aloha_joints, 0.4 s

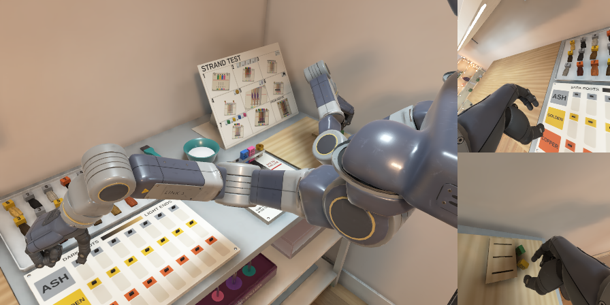R joints -16 55 55 74 -82 -100 74, 466 -424 75, 0 0 -100, -55 -84 0, 18, tips 15 24 125, 15 70 126, 6 44 74, -10 40 66, -22 39 59. L joints 1 64 61 95 -42 -88 -32, 457 525 165, 0 -1 -100, -71 -70 1, 36, tips 16 -21 124, 24 -72 126, 6 -72 125, -10 -40 66, -22 -39 60. Torso joints 541. Base. Camera -43 627 692, 58 -59 -56, -70 -72 3
[0.018, 1.125, 1.061, 1.660, -0.732, -1.538, -0.566, 0.37, 0.016, -0.021, 0.124, 0.024, -0.072, 0.126, 0.006, -0.072, 0.125, -0.010, -0.040, 0.066, -0.022, -0.039, 0.060, -0.272, 0.964, 0.960, 1.297, -1.430, -1.744, 1.292, 0.19, 0.015, 0.024, 0.125, 0.015, 0.070, 0.126, 0.006, 0.044, 0.074, -0.010, 0.040, 0.066, -0.022, 0.039, 0.059, 0.541, 0.000, 0.000, 0.000]

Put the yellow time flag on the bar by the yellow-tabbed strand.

[0.018, 1.125, 1.061, 1.660, -0.732, -1.538, -0.566, 0.38, 0.016, -0.021, 0.124, 0.024, -0.072, 0.126, 0.006, -0.073, 0.125, -0.010, -0.041, 0.065, -0.021, -0.039, 0.060, -0.202, 0.964, 0.985, 1.211, -1.431, -1.742, 1.416, 0.19, 0.015, 0.024, 0.125, 0.015, 0.069, 0.126, 0.006, 0.044, 0.075, -0.010, 0.040, 0.066, -0.021, 0.039, 0.059, 0.541, 0.000, 0.000, 0.000]
